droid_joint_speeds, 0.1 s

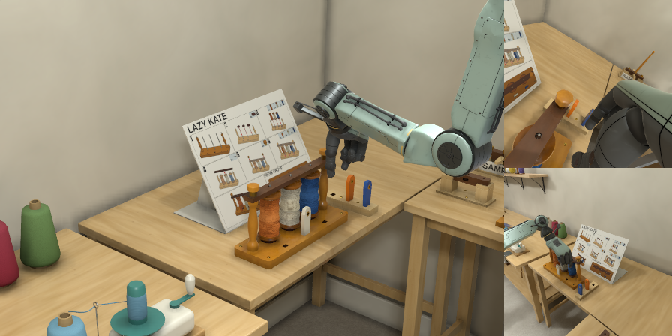R joints -11 6 96 -36 -91 86, 572 -25 171, 14 4 -99, 24 -97 0, 25, tips 19 25 148, 20 87 150, 8 52 90, -13 48 80. Torso joints 832. Base. Camera -879 1332 1013, 74 -55 -39, -59 -80 1

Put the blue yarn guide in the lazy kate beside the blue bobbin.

[0.51, 0.00, -0.16, 0.10, 0.43, -0.31, 0.78, 0.000, 0.000, 0.000, 0.000, 0.000, 0.000, 0.000, 0.000, 0.000, 0.000, 0.000, 0.000, 0.000, 0.000, 0.000, 0.00]
